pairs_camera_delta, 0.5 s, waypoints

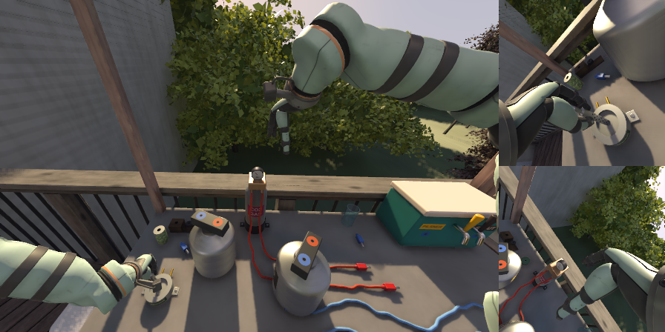R 69 -60 398, -1 85 53, -21 -52 83, 81, tips 13 -10 103, 18 89 104, 3 90 105. L -300 339 510, -1 85 53, 28 51 -81, 10, tips 13 -27 104, 20 -50 105, 6 -50 105. Base. Camera 665, 1 -85 -53

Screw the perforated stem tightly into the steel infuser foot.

R: position x=-1 y=+0 z=-1 rotation rx=+0.0 ry=+0.0 rz=+0.1 | L: position x=+1 y=-1 z=+2 rotation rx=-0.4 ry=+48.9 rz=+30.5 grip=-10 thumb thumb_x=+1 thumb_y=-15 thumb_z=-6 index index_x=-1 index_y=+8 index_z=-3 middle middle_x=-1 middle_y=+7 middle_z=-3 | base forward=+0 left=+0 turn_left=+0.0
